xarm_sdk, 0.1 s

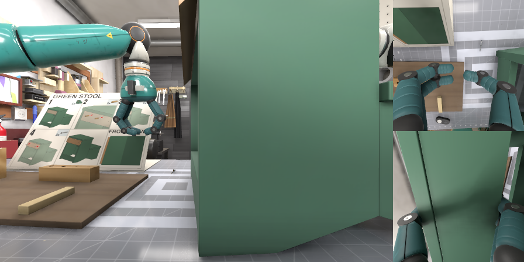R 530 43 1232, -36 93 0, 0 -1 -100, 95, tips 0 -58 149, 12 48 146, -12 59 149. L 514 349 1068, 13 3 -99, 32 -95 1, 16, tips 0 17 129, 12 -16 130, -12 -16 131. Base. Head 25 0. Camera 189 39 1080, 91 42 0, 42 -91 0
right.set_servo_cartesian([529.9, 43.0, 1232.2, -90.3, 0.2, 21.2])
right.set_gripper_position(639)
right.move_thumb(0.0, -58.4, 148.7)
right.move_index(11.5, 48.3, 145.6)
right.move_middle(-11.5, 58.7, 148.9)
left.set_servo_cartesian([514.4, 349.2, 1068.0, 179.5, -7.7, 18.5])
left.set_gripper_position(107)
left.move_thumb(0.0, 16.9, 129.4)
left.move_index(11.5, -16.1, 130.3)
left.move_middle(-11.5, -15.9, 130.5)
base.move(0.0, 0.0, 0.0)
head.move(25.1, 0.0)

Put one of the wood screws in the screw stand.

right.set_servo_cartesian([532.5, 22.5, 1235.8, -89.9, 0.2, 21.0])
right.set_gripper_position(538)
right.move_thumb(0.0, -25.2, 149.7)
right.move_index(11.5, 22.8, 145.4)
right.move_middle(-11.5, 34.6, 152.8)
left.set_servo_cartesian([534.6, 335.5, 1054.3, 179.5, -5.2, 18.5])
left.set_gripper_position(106)
left.move_thumb(0.0, 16.3, 128.6)
left.move_index(11.5, -16.4, 130.5)
left.move_middle(-11.5, -16.2, 130.7)
base.move(0.0, -0.1, 0.0)
head.move(25.0, 0.1)
